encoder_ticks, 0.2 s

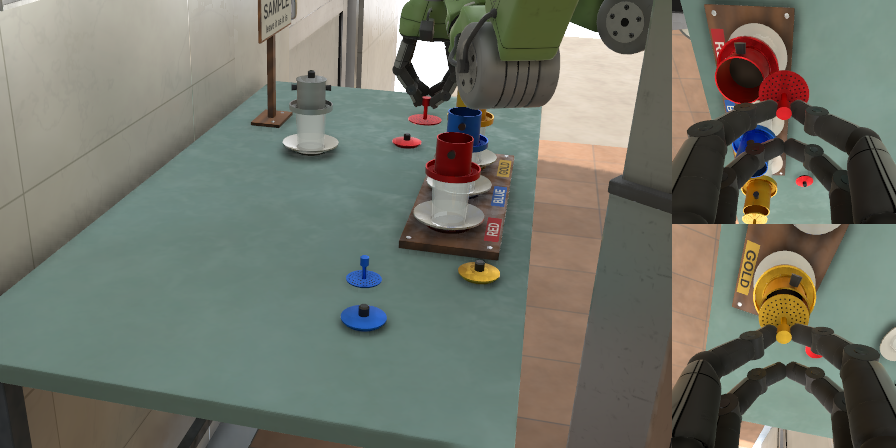R joints -3 -34 67 89 108 156 58, 410 -199 206, 10 -7 -99, 57 82 0, 8, tips 18 -11 147, 18 12 147, -18 8 145, -18 -5 144. L joints -31 -52 68 106 116 155 1, 293 55 215, 7 -9 -99, 83 56 1, 8, tips 19 11 146, 18 -12 146, -18 -6 144, -18 7 144. Torso joints 803. Base. Camera -510 994 557, 66 -62 -42, -68 -74 2
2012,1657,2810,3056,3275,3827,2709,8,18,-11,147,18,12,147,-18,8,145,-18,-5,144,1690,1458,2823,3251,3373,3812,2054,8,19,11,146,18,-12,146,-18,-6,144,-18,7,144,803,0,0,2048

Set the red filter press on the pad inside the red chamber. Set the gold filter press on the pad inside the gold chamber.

2010,1656,2812,3057,3274,3828,2709,0,18,-3,143,18,1,142,-18,3,143,-18,1,142,1589,1443,2786,3307,3353,3830,2136,0,19,4,143,18,-2,142,-18,-2,143,-18,3,142,803,0,0,2048
